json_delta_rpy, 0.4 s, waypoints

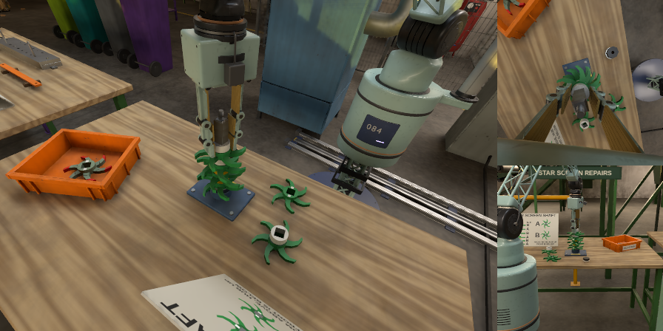R 742 -327 977, 0 0 -100, -92 40 0, 46. Base. Camera 1098 -48 1320, -65 -36 -68, -54 84 8

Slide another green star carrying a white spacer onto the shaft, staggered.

{"arm": {"position": {"x": -0.1, "y": 0.0, "z": -0.8}, "rotation": {"roll": -0.1, "pitch": -0.2, "yaw": 0.0}, "grip": 0.40}, "base": {"forward": 0.0, "left": 0.1, "turn_left": 0.0}}
